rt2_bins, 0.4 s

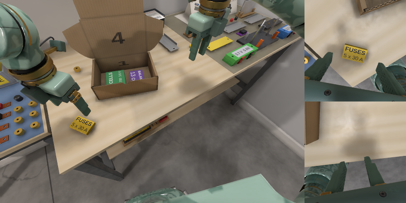R 534 -243 148, -1 0 -100, 42 -91 0, 38. L 448 165 100, 0 0 -100, -53 -85 0, 90. Base. Camera 206 -15 408, 55 -13 -82, -22 -98 0

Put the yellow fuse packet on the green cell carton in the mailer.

0 128 128 128 128 128 128 168 119 134 90 128 128 121 47 128 128 128
